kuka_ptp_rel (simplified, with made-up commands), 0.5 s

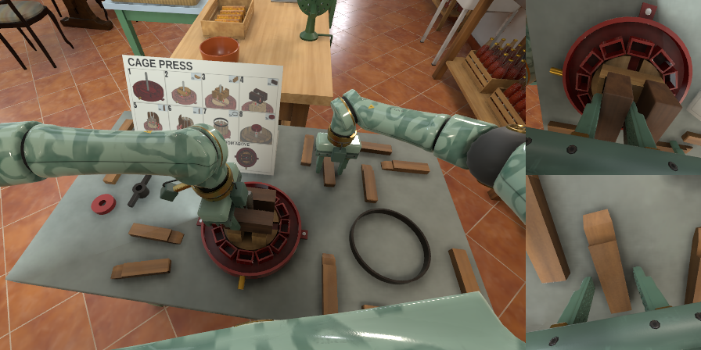R joints 67 35 -84 67 -130 90 19, 519 -264 16, -8 2 -100, -23 -97 0, 54. L joints 82 24 -99 113 100 -84 10, 351 17 121, -4 -19 -98, 96 -26 1, 31. Torso joints 385. Base. Camera 122 -10 591, 57 -8 -82, -13 -99 0

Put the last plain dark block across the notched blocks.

R: PTP_REL {A1 0.05, A2 0.00, A3 -0.01, A4 -0.03, A5 0.04, A6 0.07, A7 -0.07}
R: GRIP(13.7)
L: PTP_REL {A1 0.03, A2 -0.60, A3 -0.30, A4 -0.84, A5 0.55, A6 -0.32, A7 0.00}
L: GRIP(41.5)
